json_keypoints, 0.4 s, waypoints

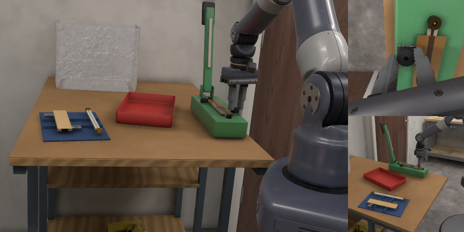R 333 -403 86, 0 0 -100, 65 76 0, 25. Base. Camera 93 932 402, 30 -92 -26, -94 -33 8
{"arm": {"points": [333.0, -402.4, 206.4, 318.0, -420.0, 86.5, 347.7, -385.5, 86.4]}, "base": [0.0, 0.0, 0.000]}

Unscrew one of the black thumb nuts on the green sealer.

{"arm": {"points": [333.1, -402.2, 205.4, 335.6, -412.4, 85.4, 330.5, -392.7, 85.3]}, "base": [0.3, 0.4, 0.000]}
